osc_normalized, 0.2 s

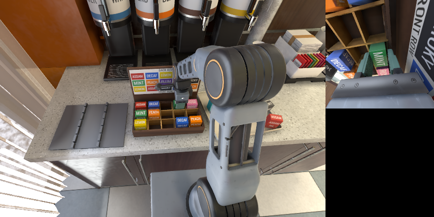R 474 48 75, 0 -2 -100, 100 -1 0, 38. Base. Head -4 53. Camera 14 161 645, 60 -4 -80, -7 -100 0

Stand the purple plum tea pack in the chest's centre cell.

[-0.025, -0.046, 0.141, -0.001, 0.002, 0.028, 0.08, 0.000, 0.000, 0.000, 0.000, 0.000]
